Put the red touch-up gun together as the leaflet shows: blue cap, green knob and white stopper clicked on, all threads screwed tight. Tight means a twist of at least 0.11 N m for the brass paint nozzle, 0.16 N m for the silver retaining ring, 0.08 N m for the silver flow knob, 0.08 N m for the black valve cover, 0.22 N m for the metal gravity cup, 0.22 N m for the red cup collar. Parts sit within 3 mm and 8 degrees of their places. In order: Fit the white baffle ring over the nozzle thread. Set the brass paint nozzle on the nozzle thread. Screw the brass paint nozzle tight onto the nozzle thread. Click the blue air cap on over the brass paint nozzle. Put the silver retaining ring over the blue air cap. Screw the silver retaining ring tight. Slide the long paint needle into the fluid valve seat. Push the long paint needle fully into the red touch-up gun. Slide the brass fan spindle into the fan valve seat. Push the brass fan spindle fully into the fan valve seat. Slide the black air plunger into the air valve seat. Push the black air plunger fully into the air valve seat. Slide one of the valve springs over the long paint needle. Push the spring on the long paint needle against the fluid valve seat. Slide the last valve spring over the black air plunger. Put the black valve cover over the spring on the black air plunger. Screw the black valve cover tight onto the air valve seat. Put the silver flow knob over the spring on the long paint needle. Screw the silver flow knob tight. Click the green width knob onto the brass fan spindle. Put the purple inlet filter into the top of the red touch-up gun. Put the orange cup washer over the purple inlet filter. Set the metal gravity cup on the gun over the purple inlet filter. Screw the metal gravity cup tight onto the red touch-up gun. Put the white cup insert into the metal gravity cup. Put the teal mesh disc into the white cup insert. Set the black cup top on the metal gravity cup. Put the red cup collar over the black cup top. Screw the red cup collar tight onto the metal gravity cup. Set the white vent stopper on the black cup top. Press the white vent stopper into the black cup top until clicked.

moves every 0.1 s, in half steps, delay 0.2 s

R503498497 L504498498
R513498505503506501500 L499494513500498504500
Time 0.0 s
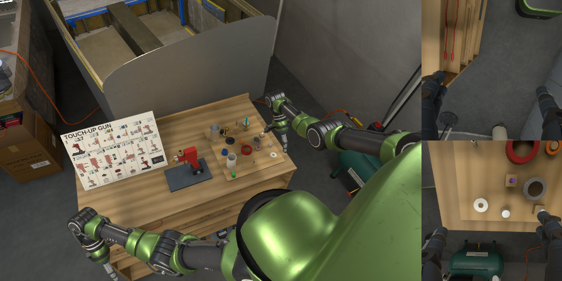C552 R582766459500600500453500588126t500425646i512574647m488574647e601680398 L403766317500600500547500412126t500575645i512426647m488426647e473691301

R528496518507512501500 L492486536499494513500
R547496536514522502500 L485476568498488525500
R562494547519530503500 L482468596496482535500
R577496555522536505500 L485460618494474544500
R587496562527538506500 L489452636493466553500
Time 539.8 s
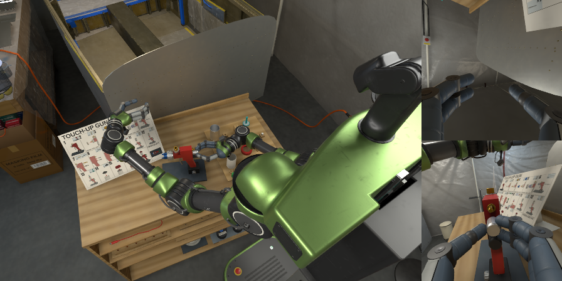C552 R484751430401500486486504599011t500485645i512514646m488514646e599732397 L423701459555511583416504555051t500534645i512467646m488466646e476711354

Rt500508497i500493498m500493498
Rt500504498i500497499m500496499
R504498498503500501500t500500499i500500499m500499500
R504498498524502505500t500498500i500502500m500502500
R504500498561502508500t500497500i500503500m500503500
R504500498595500512500
R504500500617500516500m500502500
R504500500602500513500
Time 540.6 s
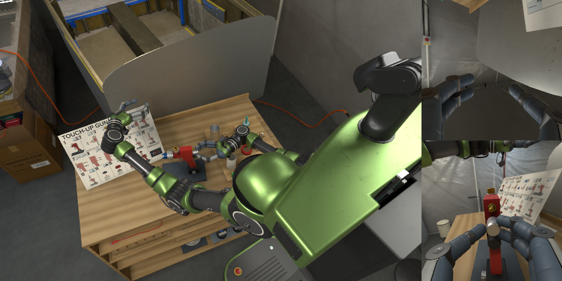C552 R484751430401500487487485598016t500483645i512516646m488516646e600732396 L423701459555511583417504555051t500534645i512467646m488466646e476711354

R504498500565500508500i500501500m500501500
Rt500499500i500502500m500501500
R502498499507500501500t500498501m500501500
Rm500501500
Rm500501500
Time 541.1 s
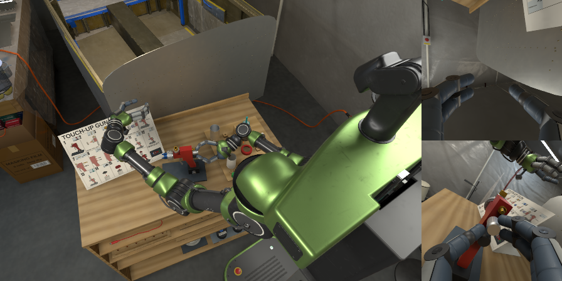C552 R485751430401500487490436576019t500481645i512518646m488518646e603734393 L423701459555511583417504555051t500534645i512467646m488466646e476711354

Rt500503500i500497500m500496500
Rt500505500i500496500m500495500
R504498500497500499500t500505500
Rt500501500i500499500m500499500
R502498499490500498500t500502499i500499500m500498499
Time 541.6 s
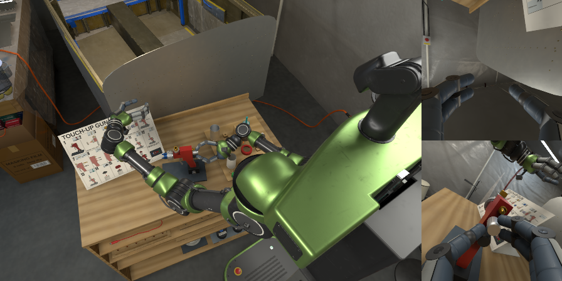C552 R484751430401500487490436576015t500484645i512516646m488516647e603734393 L423701459555511583416504555051t500534645i512467646m488466646e476711354

R502498499459500496500t500506497i500496498m500495498
R503496497423500490500t500509496i500494498m500493497
R504496498393500486500i500494498
R504494498388500484500t500508497i500494498m500492498
R504496500416498489500i500494498
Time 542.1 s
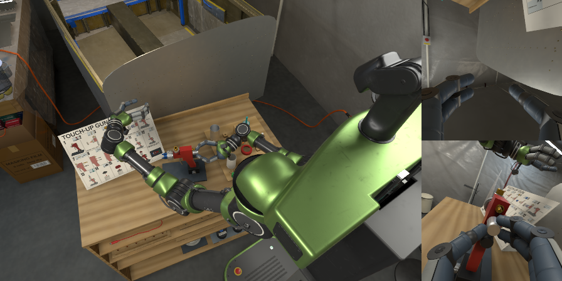C552 R484751429401500487488467594012t500486644i512515646m488515646e601733395 L423701459555511583416504555051t500534645i512467646m488466646e476711354

Rm500493498
R504498500485500500500
R504498498
hold
hold
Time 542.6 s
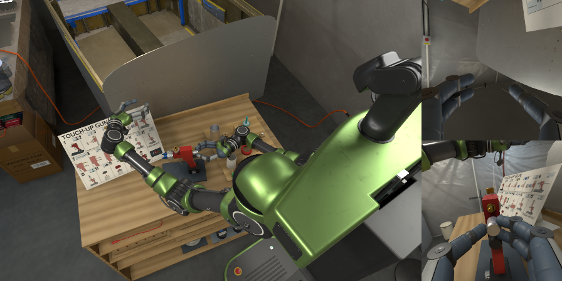C552 R484751430401500487487504599011t500485644i512514646m488514646e599732397 L423701459555511583416504555051t500534645i512467646m488466646e476711354

Rt500504499i500497499m500496499
R504498498509500500500t500499500i500499500m500499500
R504498498542500505500t500498500i500502500m500502500
R504500498579500511500t500497500i500503500m500503500
R504500500608500515500
R504500500614500515500m500502500
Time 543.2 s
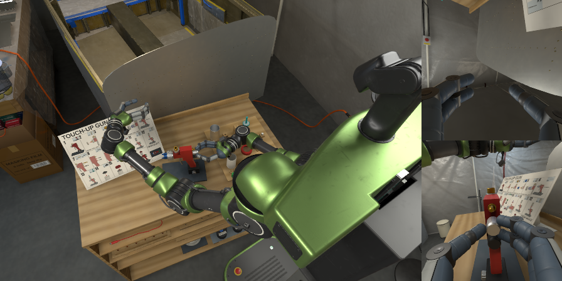C552 R484751430401500487487485598016t500483645i512516646m488516647e600732396 L423701459555511583417504555051t500534645i512467646m488466646e476711354

R503498501584500511500
R502500499546500506500t500499500i500501500m500502500
Rt500498501
Ri500502501
Rm500501500
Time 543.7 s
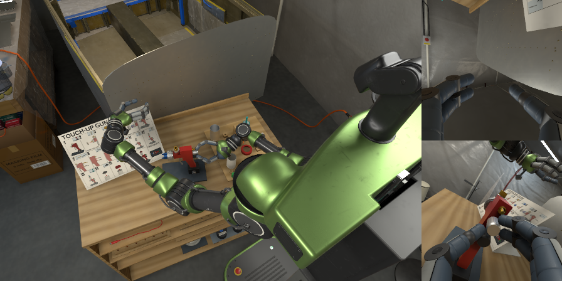C552 R484751430401499487490436576020t500481645i512518646m488519647e603733393 L423701459555511583416504555051t500534645i512467646m488466646e476711354

Rt500499500
Rt500505500i500495500m500495500
R504498498498500501500
R504498500497500499500t500505500i500494500m500495500
R504498500496500500500t500502499i500498499m500498499
R504498498477500497500t500507497i500495498m500494498
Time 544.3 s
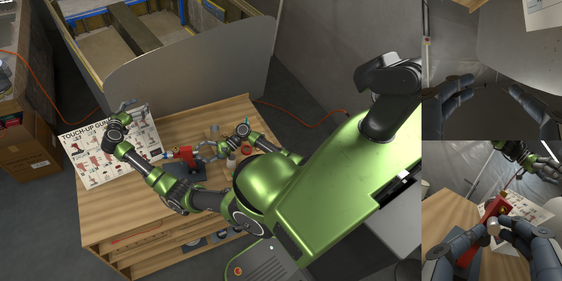C552 R484751430401499487490436576015t500484646i512516647m488516647e603734393 L423701459555511583416504555051t500534645i512467646m488466646e476711354

R504498498442500493500t500512495i500491496m500491496
R504496498407500487500t500513494i500490496m500490496
R504494498386500485500t500512495i500489496m500489496
R504494498398498487500
R504496500435498492500
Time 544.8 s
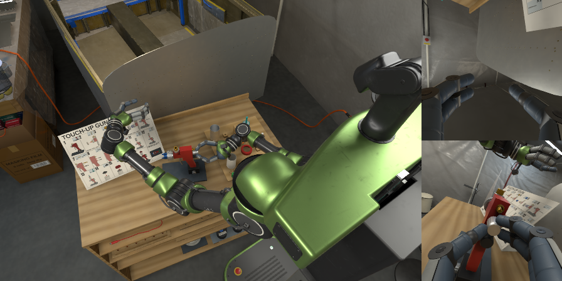C552 R484751429401500487488467594011t500486644i512514646m488514646e601732395 L423701459555511583416504555051t500534645i512467646m488466646e476711354

hold
hold
hold
hold
R504498500501500502500t500509497i500493498m500492498
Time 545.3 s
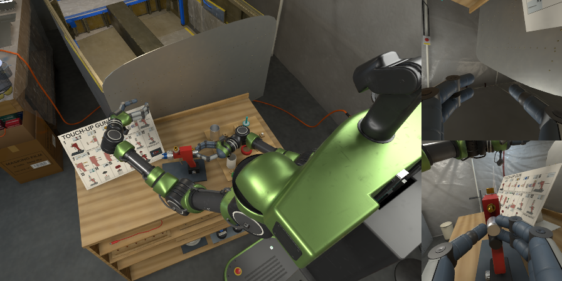C552 R484751429401500487487504599010t500486644i512514646m488514646e599732397 L423701459555511583416504555051t500534645i512467646m488466646e476711354

R504498498508500503500t500503499i500498499m500497499
R504498498540500506500t500499500i500501500m500501500
R504500498579500511500t500498500i500502500m500502500
R504500500609500515500t500497500i500503500m500503500
R504502500615500517500m500503500
R503500501585500513500
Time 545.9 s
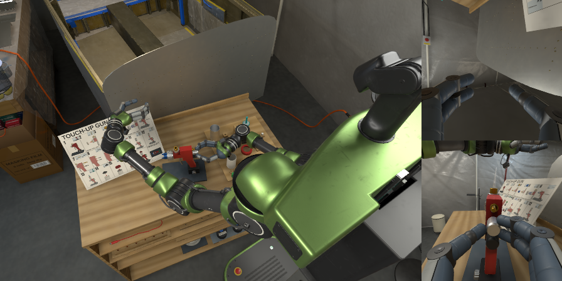C552 R484751430401500487487469594016t500483645i512516646m488516647e601732395 L423701459555511583417504555051t500534645i512467646m488466646e476711354

R502498499546500506500t500499500i500501500
R502498499t500498500i500501500m500501500
Ri500502500
hold
Ri500501500
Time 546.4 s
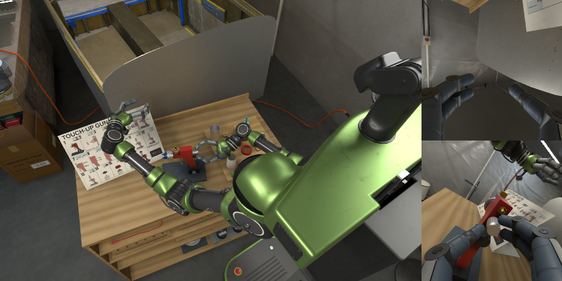C552 R484751430401500486490436576020t500481645i512518646m488519647e602733393 L423701459555511583416504555051t500534645i512467646m488466646e476711354

Rt500501500i500498500m500498500
Rt500504500i500496500m500495500
R504498498498500501500i500496500
R504498500496500500500t500504500i500495500m500496500
R504498500493500499500t500500499i500499500m500499499
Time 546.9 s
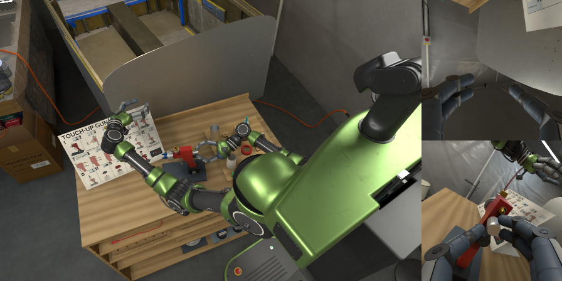C552 R484751430401500486490436576016t500483645i512516646m488516647e602733393 L423701459555511583416504555051t500534645i512467646m488466646e476711354

R502498499467500495500t500503498i500497499m500496498
R503498497431500492500t500507497i500495498m500493497
R503496497398500487500t500508497
R504496498384500486500i500495498m500493498
R504496498409500488500t500508497i500493497m500492497
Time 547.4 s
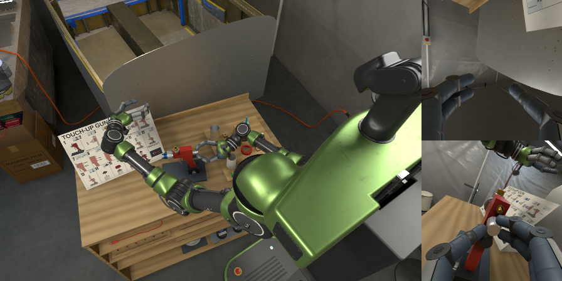C552 R484751429401500487488464593012t500485644i512514646m488515646e601733395 L423701459555511583416504555051t500534645i512467646m488466646e476711354

Rm500491497
R504498498481500497500t500509497
hold
Ri500493497
Ri500492497m500491497
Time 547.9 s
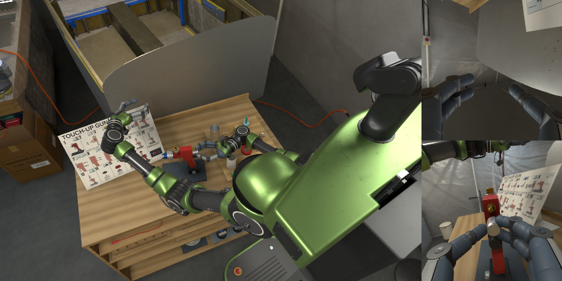C552 R484751429401500487487504599011t500486644i512514646m488514646e599732397 L423701459555511583416504555051t500534645i512467646m488466646e476711354

Rt500505498i500495498m500494498
Rt500501500i500499500m500499500
R504498500517500503500t500499500i500501500m500501500
R504500500552500508500t500498500i500503500m500503500
R503500501589500513500t500498500
R503500501614500515500
R503500501608500515500
R504498498574500509500i500501500m500501500
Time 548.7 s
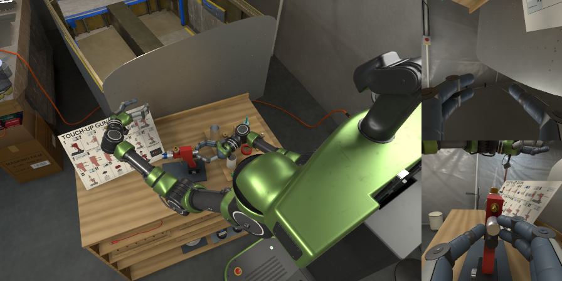C552 R484751430401500487488464593017t500483644i512517646m488517646e601733395 L423701459555511583416504555051t500534645i512467646m488466646e476711354

hold
Rt500499500
Rt500498500i500501500m500501500
R503498501t500498501
Rt500498501i500501501
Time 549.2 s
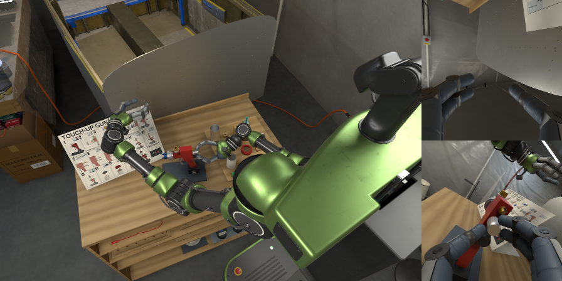C552 R484751430401500487490436576020t500481645i512518646m488519646e603734393 L423701459555511583416504555051t500534645i512467646m488466646e476711354

Rt500498501i500501501
Rm500501500
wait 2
R503498501
Rt500505500i500494500m500496500
R503498501498500501500
Rt500505500m500496500
R504498498496500502500t500501500i500499500m500499500
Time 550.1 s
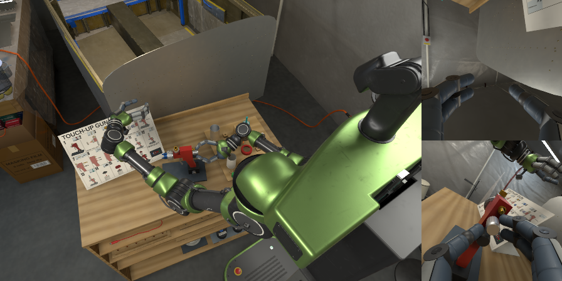C552 R484751430401500487490436576019t500482646i512517647m488518646e603733393 L423701459555511583416504555051t500534645i512467646m488466646e476711354

R504498498477500497500t500505498i500496498m500497499
R504498498442500493500t500510496i500492497m500494498
R502496499407500487500t500514494i500489496m500491497
R504496498386500485500i500490496m500492497
R504496498398498488500t500513495i500489496m500491497
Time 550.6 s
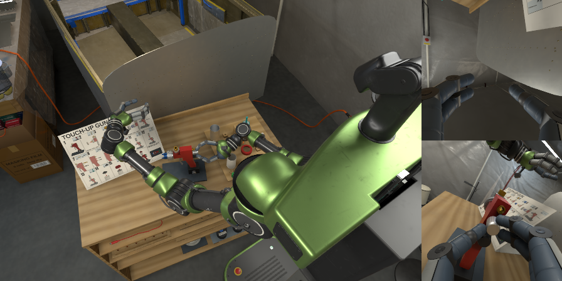C552 R484751430401500487489452587012t500485645i512514646m488515646e601733395 L423701459555511583416504555051t500534645i512467646m488466646e476711354

R504496500436498494500m500492497
hold
R504496500493500499500
hold
hold
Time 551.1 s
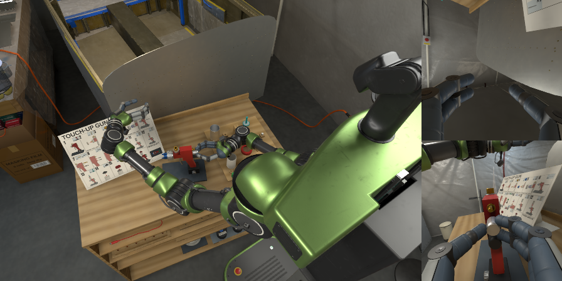C552 R484751430401500487487504599011t500485645i512513646m488514646e599732397 L423701459555511583416504555051t500534645i512467646m488466646e476711354

hold
Rt500509496i500492497m500494498
R504498498508500503500t500503499i500497499m500498499
R504498498540500506500t500499500i500501500m500501500
R504500498579500511500t500498500i500502500m500502500
R504500500609500515500t500497500i500503500m500503500
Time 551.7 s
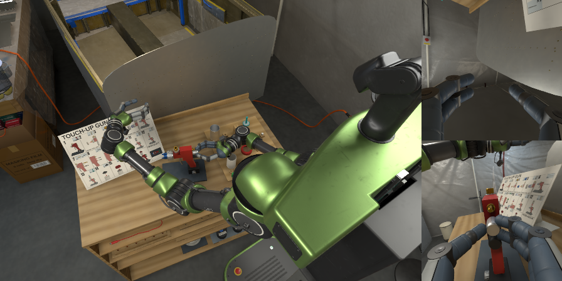C552 R484751430401500487487498599013t500484645i512514647m488515646e599732397 L423701459555511583416504555051t500534645i512467646m488466646e476711354

R504502500614500515500i500503500m500503500
R503500501584500511500
R502500499546500506500i500503500m500501500
Rt500499500m500501500
Rt500498500
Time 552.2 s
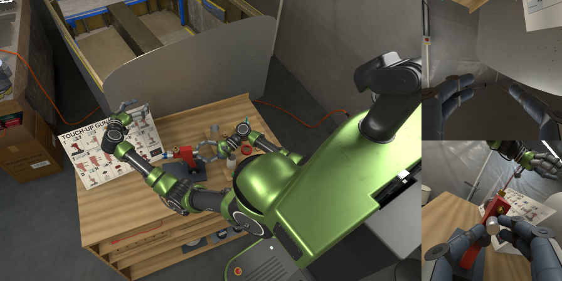C552 R485751430401500487490437577019t500481645i512518647m488518646e602733393 L423701459555511583417504555051t500534645i512467646m488466646e476711354

hold
Rm500501501
Rt500504501i500495500m500497501
R504498498498500501500
R504498498496500500500t500504500i500495500m500495500
Ri500498499m500498499
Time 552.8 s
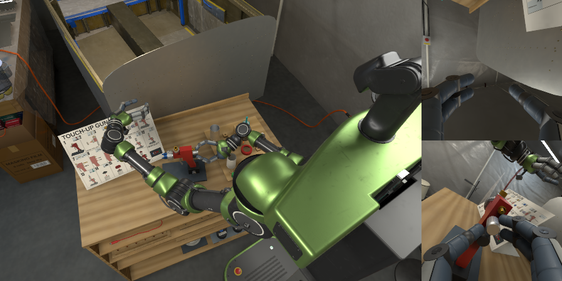C552 R484751430401500487490436576017t500482646i512516647m488517647e602733393 L423701459555511583416504555051t500534645i512467646m488466646e476711354

R502498499477500497500t500507497i500495498m500494498
R504498498442500493500t500512495i500491496m500491496
R504496498407500487500t500514494i500489496m500489496
R504496498386500485500
R504496500399500486500t500512495
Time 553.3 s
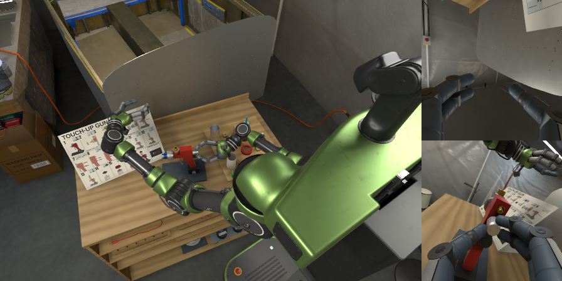C552 R484751430401500487488459590011t500486645i512514646m488514646e601733395 L423701459555511583416504555051t500534645i512467646m488466646e476711354

R504496500435500492500
hold
hold
hold
hold
